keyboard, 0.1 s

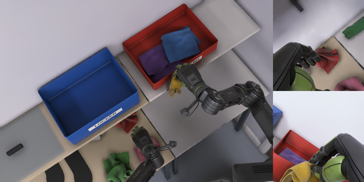R 28 1418 634, -32 79 52, -42 -61 67, 0, tips 16 37 125, 25 51 126, 5 51 127, -13 47 121, -27 49 109. L -132 1760 463, -10 98 19, 46 21 -86, 63, tips 15 -8 124, 21 -85 125, 4 -85 125, -13 -86 121, -28 -88 109. Base. Camera 1932, -9 92 37, 100 10 0

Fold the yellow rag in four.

R> a5 w7 k1 l1
